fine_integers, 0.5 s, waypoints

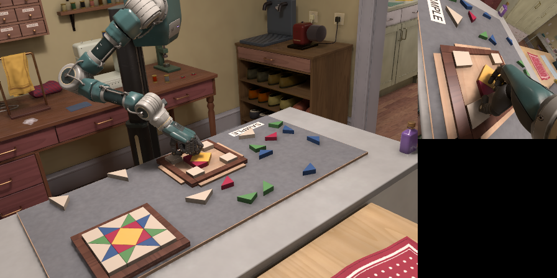R 221 -352 36, 0 0 -100, 100 7 0, 19, tips 17 23 107, 17 70 108, 6 44 73, -10 41 64, -22 40 58. Base. Camera 631 -1502 664, -25 87 -42, 97 23 -9
22111,-35231,3601,21386,23009,49,1865,1709,2318,10687,1723,7009,10799,645,4356,7285,-970,4123,6353,-2180,4013,5773,0,0,0

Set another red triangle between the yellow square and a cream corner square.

37180,-24429,5345,25248,18804,9,2217,1611,2108,10592,1622,7240,10744,645,4361,7398,-967,4012,6553,-2091,3910,5940,-1,-2,0
